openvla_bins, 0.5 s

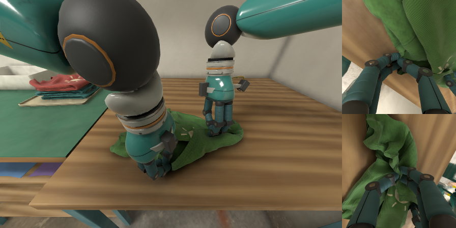R 120 43 324, 6 92 39, 24 37 -90, 0, tips 0 -7 147, 12 8 147, -12 7 148. L -16 109 260, 13 70 70, 61 -61 51, 0, tips 0 4 145, 12 -5 146, -12 -3 146. Base. Head 0 36. Camera 257, 0 -81 -58

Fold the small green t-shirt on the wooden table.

128 114 117 128 128 128 0 128 128 128 128 128 128 128 128 128 127 110 117 128 128 128 0 128 128 128 128 128 128 128 128 128 128 128 128 128 128
